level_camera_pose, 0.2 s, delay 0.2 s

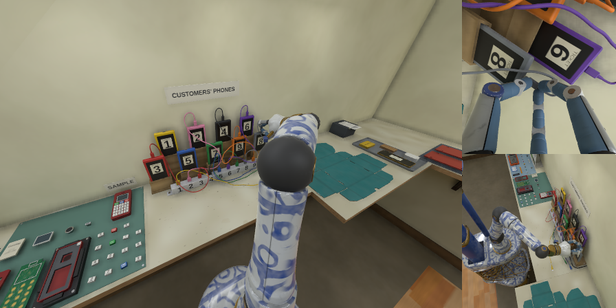R 153 313 690, -42 40 82, -16 -92 36, 9, tips 0 -21 146, 8 3 145, -8 3 145. Base. Head -26 35. Camera 516, 0 57 82, 100 0 0
R538578422458540582484408536009t500500500i500500500m500500500 B500500500 E500500

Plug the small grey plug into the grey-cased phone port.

R539579422458535584484406531001t500513494i483492489m518491489
